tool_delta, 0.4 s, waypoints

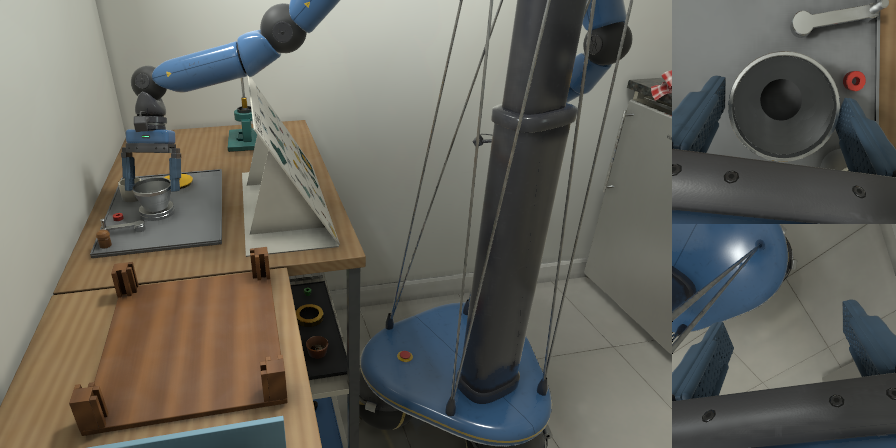R 482 680 1428, -5 99 9, 19 -8 98, 94. L -419 492 1061, -3 93 -38, -100 0 7, 94. Base. Camera 1420, -1 49 87, 100 2 0

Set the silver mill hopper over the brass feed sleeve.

R500500500 L500501500500500500482 B500500500
